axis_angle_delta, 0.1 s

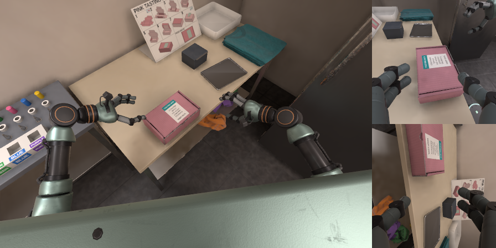R 502 -232 164, 62 60 -50, 41 29 86, 78, tips 0 -48 146, 12 47 147, -12 47 147. L 514 133 204, 37 -78 -50, -91 -42 -1, 78, tips 0 48 145, 12 -47 147, -12 -46 147. Base. Camera 118 -9 747, 49 -6 -87, -13 -99 0

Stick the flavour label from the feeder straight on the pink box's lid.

right position: 0.5 -2.4 1.4; rotation: -0.09 -0.83 -0.55 0.2; gripper: 8.0; thumb: 0.0 -0.1 0.0; index: 0.0 0.1 0.0; middle: 0.0 0.1 0.0
left position: -2.2 1.1 1.2; rotation: -0.73 0.09 -0.67 0.4; gripper: 8.0; thumb: 0.0 0.1 0.0; index: 0.0 -0.1 0.0; middle: 0.0 -0.2 0.0
base: 0.0 0.0 0.0
